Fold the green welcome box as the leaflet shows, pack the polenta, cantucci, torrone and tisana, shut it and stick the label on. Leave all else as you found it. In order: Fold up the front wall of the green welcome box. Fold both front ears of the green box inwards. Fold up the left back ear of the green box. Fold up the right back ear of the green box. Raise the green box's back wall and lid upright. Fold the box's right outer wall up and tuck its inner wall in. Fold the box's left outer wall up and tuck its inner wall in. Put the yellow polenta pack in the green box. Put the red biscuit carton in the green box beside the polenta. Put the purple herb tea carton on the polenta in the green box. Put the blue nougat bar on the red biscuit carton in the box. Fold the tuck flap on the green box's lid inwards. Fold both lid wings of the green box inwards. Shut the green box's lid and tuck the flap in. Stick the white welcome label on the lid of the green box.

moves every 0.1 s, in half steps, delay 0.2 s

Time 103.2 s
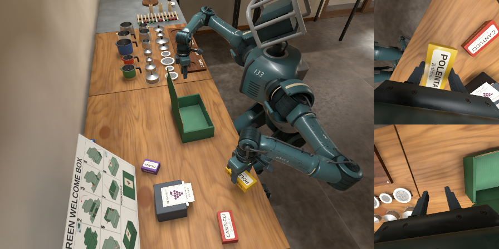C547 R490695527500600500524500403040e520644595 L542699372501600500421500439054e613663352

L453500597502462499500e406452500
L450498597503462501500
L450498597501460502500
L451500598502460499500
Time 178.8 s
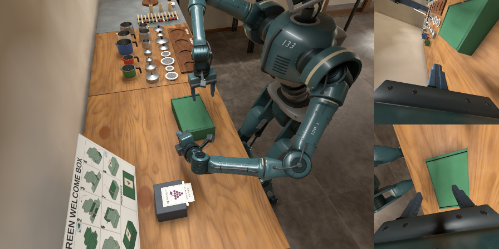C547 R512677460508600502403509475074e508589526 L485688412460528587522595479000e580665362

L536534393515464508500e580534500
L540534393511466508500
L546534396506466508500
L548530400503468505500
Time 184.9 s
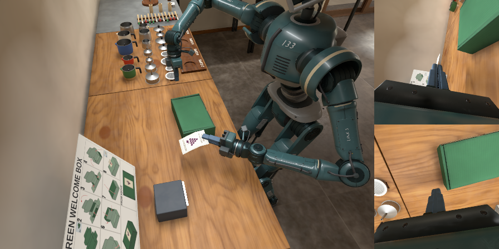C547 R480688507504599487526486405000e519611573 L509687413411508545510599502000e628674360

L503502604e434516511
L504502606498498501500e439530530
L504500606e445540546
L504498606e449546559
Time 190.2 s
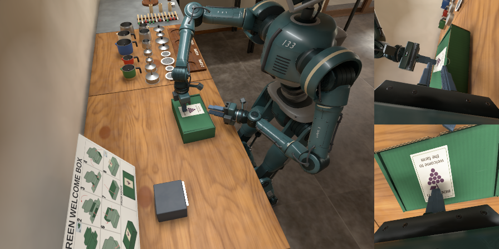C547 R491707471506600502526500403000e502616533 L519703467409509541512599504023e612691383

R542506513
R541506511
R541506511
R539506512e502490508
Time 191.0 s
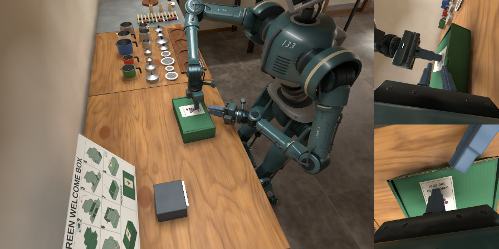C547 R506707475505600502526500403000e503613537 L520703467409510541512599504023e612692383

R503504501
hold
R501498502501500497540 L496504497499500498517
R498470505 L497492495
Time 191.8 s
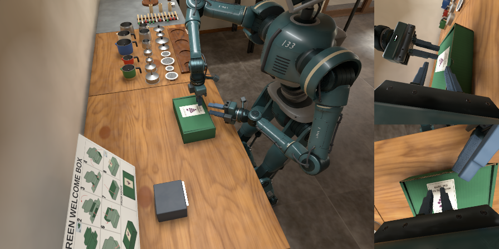C547 R508699478506600502526500404023e504609541 L520700465410510541513599504041e612691382

R460462585498500505500 L527456442502500495500
R460464585e547506589 L530458438502500495500
R462464584500500504500e548510579 L529460441502500495500
R466468575 L524466450
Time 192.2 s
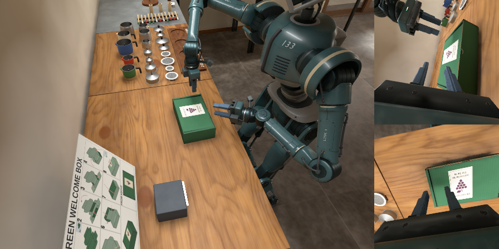C547 R501690493503600501526500404040e512605560 L524692456410513541517598505041e614684370

R472474561502500504500 L518472460501500497500
R483486533 L509486478
L503496492
R500500500500500500500 L500500500
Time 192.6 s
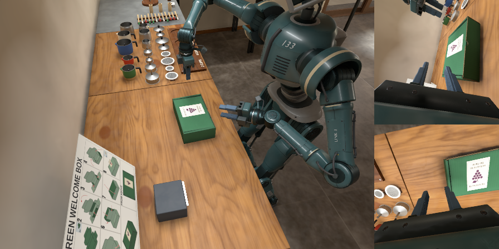C547 R493683510500600500526500404040e522607574 L530684444410516541520598506041e620674359

hold
hold
hold
hold
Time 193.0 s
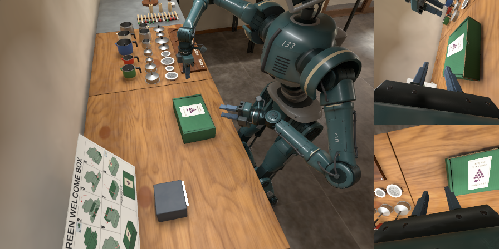C547 R493683510500600500527500404040e523607575 L530684444410516541520598506041e620673358

hold
hold
hold
hold
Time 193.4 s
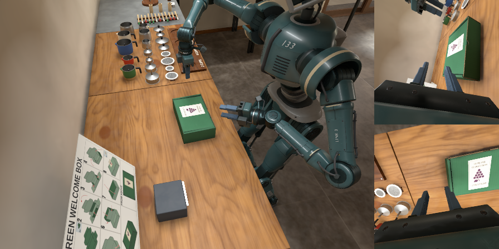C547 R493683510500600500527500404040e523607575 L530684444410516541520598506041e620673358

hold
hold
hold
hold
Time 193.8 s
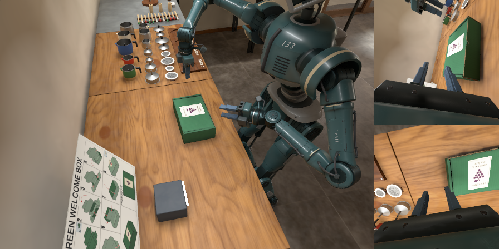C547 R493683510500600500527500404040e523607575 L530684444410516541520598506041e620673358

done
